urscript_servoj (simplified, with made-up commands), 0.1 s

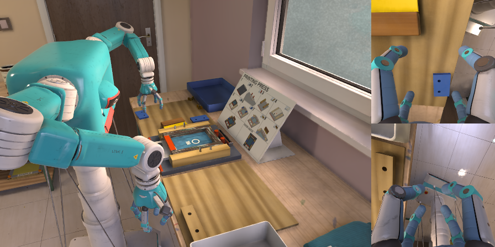R joints 75 107 -102 134 83 -58 -118, 271 -441 123, 0 0 -100, -94 34 0, 40, tips 0 -27 123, 27 0 123, 0 27 123, -27 0 123. L joints 53 88 -76 144 -110 70 -46, 261 330 105, 1 0 -100, -46 -89 -1, 104, tips 0 59 123, 59 0 123, 0 -59 123, -59 0 124. Torso joints 464. Base. Camera 321 -985 703, 8 87 -48, 99 -11 -3
right: servoj([1.3025, 1.8651, -1.7838, 2.3316, 1.4492, -1.0068, -2.0678])
right: rq_move(174)
right: set_thumb([0.000, -0.027, 0.123])
right: set_index([0.027, 0.000, 0.123])
right: set_middle([0.000, 0.027, 0.123])
right: set_ring([-0.027, 0.000, 0.123])
left: servoj([0.9262, 1.5419, -1.3213, 2.5139, -1.9132, 1.2293, -0.8053])
left: rq_move(44)
left: set_thumb([0.000, 0.059, 0.123])
left: set_index([0.059, 0.000, 0.123])
left: set_middle([0.000, -0.059, 0.123])
left: set_ring([-0.059, 0.000, 0.124])
set_torso([0.464])
set_base([0.000, 0.000, 0.0000])

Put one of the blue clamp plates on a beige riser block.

right: servoj([1.3658, 1.8650, -1.8516, 2.3319, 1.4449, -1.0029, -2.0663])
right: rq_move(173)
right: set_thumb([0.000, -0.026, 0.123])
left: servoj([0.5913, 1.5473, -0.9662, 2.5148, -1.9135, 1.3068, -0.8860])
set_base([0.000, 0.000, -0.0006])
